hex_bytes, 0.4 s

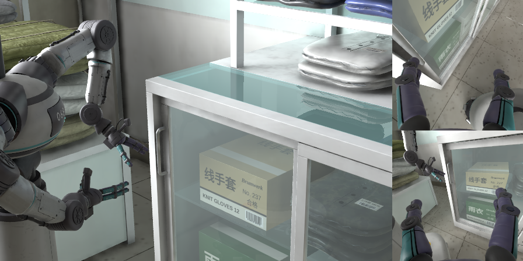R -214 621 1295, 34 7 94, 94 2 -34, 83, tips 0 -50 96, 8 49 97, -8 49 97. L -182 718 1672, 72 65 -25, -32 0 -95, 83, tips 0 50 96, 8 -49 97, -8 -49 97. Camera 1322, -1 36 93, 100 2 0

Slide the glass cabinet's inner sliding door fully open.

80080080080080080000080080080080080080080080080083972F8D2800800800000800800800800800800800800800
